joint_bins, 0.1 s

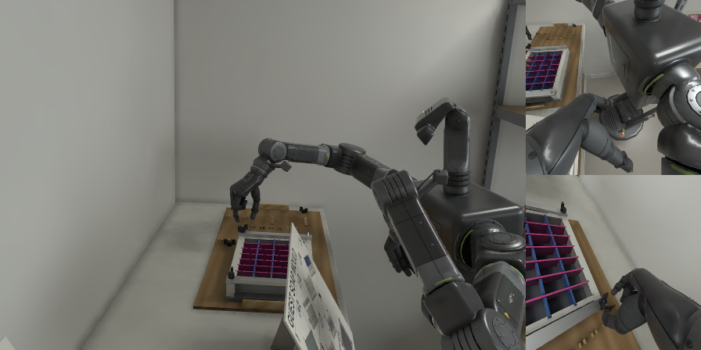R joints 130 79 -111 101 99 -63 -1, 490 -397 117, -1 0 -100, 92 39 -1, 23, tips 15 21 124, 15 74 126, 6 44 74, -10 40 66, -21 39 59. L joints 86 54 -40 129 144 -105 15, 193 198 201, -51 28 -81, 5 95 30, 96, tips 15 12 123, 21 -106 124, 4 -106 125, -13 -107 122, -28 -104 102. Torso joints 211. Base. Camera 730 1138 659, -18 -95 -25, -98 18 4

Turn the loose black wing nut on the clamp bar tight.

119 120 134 110 153 115 80 60 128 128 128 128 128 128 128 128 128 128 128 128 128 128 128 128 128 128 128 128 128 128 255 128 128 128 128 128 128 128 128 128 128 128 128 128 128 128 128 128 128 128
